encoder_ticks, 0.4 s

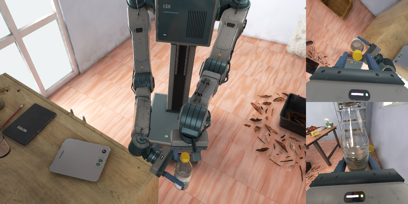R joints 47 -12 47 -117 65 -77, 809 84 87, 33 91 -26, 94 -34 -1, 59. L joints 78 -13 33 -3 -111 -159, 807 79 230, 0 0 -100, 16 -99 0, 58. Torso joints 730. Camera 1256 47 982, -66 -12 -74, -18 98 0
2586,1915,2585,715,2784,1175,59,2938,1902,2424,2017,782,236,58,730

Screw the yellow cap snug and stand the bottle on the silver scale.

2559,1938,2656,713,2797,1211,57,2950,1924,2451,2024,746,214,58,731
